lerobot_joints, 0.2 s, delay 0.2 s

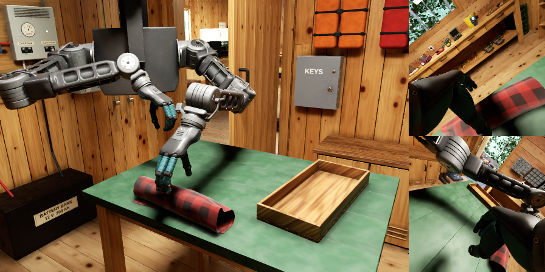R joints 74 28 -79 125 -124 71 -139, 386 67 163, 1 1 -100, 58 82 1, 31, tips 15 24 124, 21 70 125, 4 70 125, -12 70 122. L joints 60 22 -53 71 63 -66 -13, 671 72 97, 0 -1 -100, -67 75 0, 92, tips 15 7 124, 21 -100 126, 4 -100 125, -12 -101 122. Torso joints 320. Base. Camera 1425 10 446, -94 18 -30, 19 98 -3
{"right_j1.pos": 74.4, "right_j2.pos": 28.4, "right_j3.pos": -79.1, "right_j4.pos": 124.7, "right_j5.pos": -123.9, "right_j6.pos": 71.3, "right_j7.pos": -139.0, "right_grip.pos": 32, "right_thumb_x.pos": 15.2, "right_thumb_y.pos": 24.1, "right_thumb_z.pos": 124.2, "right_index_x.pos": 21.0, "right_index_y.pos": 69.6, "right_index_z.pos": 125.5, "right_middle_x.pos": 3.7, "right_middle_y.pos": 69.8, "right_middle_z.pos": 125.0, "right_ring_x.pos": -12.3, "right_ring_y.pos": 69.8, "right_ring_z.pos": 121.9, "left_j1.pos": 60.1, "left_j2.pos": 22.0, "left_j3.pos": -52.5, "left_j4.pos": 71.4, "left_j5.pos": 63.4, "left_j6.pos": -65.9, "left_j7.pos": -12.7, "left_grip.pos": 96, "left_thumb_x.pos": 15.4, "left_thumb_y.pos": 7.1, "left_thumb_z.pos": 124.5, "left_index_x.pos": 20.8, "left_index_y.pos": -100.2, "left_index_z.pos": 125.6, "left_middle_x.pos": 4.4, "left_middle_y.pos": -100.3, "left_middle_z.pos": 124.9, "left_ring_x.pos": -12.4, "left_ring_y.pos": -101.3, "left_ring_z.pos": 121.9, "t1.pos": 319.6, "forward.pos": 0.0, "left.pos": 0.0, "turn_left.pos": 0.0}

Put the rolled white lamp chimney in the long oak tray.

{"right_j1.pos": 74.4, "right_j2.pos": 28.4, "right_j3.pos": -79.1, "right_j4.pos": 124.7, "right_j5.pos": -123.9, "right_j6.pos": 71.3, "right_j7.pos": -139.0, "right_grip.pos": 32, "right_thumb_x.pos": 15.2, "right_thumb_y.pos": 24.2, "right_thumb_z.pos": 124.3, "right_index_x.pos": 21.0, "right_index_y.pos": 69.8, "right_index_z.pos": 125.5, "right_middle_x.pos": 3.7, "right_middle_y.pos": 70.1, "right_middle_z.pos": 125.1, "right_ring_x.pos": -13.0, "right_ring_y.pos": 69.7, "right_ring_z.pos": 122.0, "left_j1.pos": 56.6, "left_j2.pos": 20.8, "left_j3.pos": -53.1, "left_j4.pos": 67.5, "left_j5.pos": 64.0, "left_j6.pos": -61.5, "left_j7.pos": -19.3, "left_grip.pos": 97, "left_thumb_x.pos": 15.1, "left_thumb_y.pos": 7.6, "left_thumb_z.pos": 124.4, "left_index_x.pos": 20.7, "left_index_y.pos": -100.3, "left_index_z.pos": 125.0, "left_middle_x.pos": 4.4, "left_middle_y.pos": -100.1, "left_middle_z.pos": 124.9, "left_ring_x.pos": -12.7, "left_ring_y.pos": -101.9, "left_ring_z.pos": 121.5, "t1.pos": 319.7, "forward.pos": 0.1, "left.pos": -0.1, "turn_left.pos": 0.0}
